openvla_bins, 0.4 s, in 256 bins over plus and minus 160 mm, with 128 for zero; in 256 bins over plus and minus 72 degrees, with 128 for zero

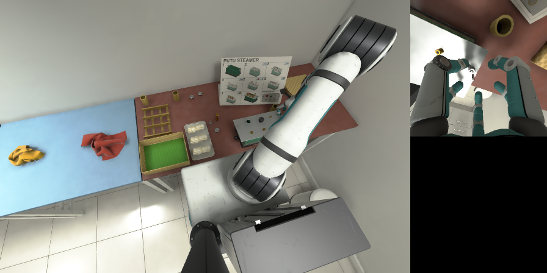R 475 -124 952, 0 43 90, 97 23 -11, 70, tips 0 -44 147, 40 -13 146, 25 34 147, -25 34 146, -40 -13 147. Base. Camera 936, 0 -43 -90

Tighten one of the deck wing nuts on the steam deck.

145 120 132 128 128 128 109 128 128 128 128 128 128 128 128 128 128 128 128 128 128 128 128 128 128
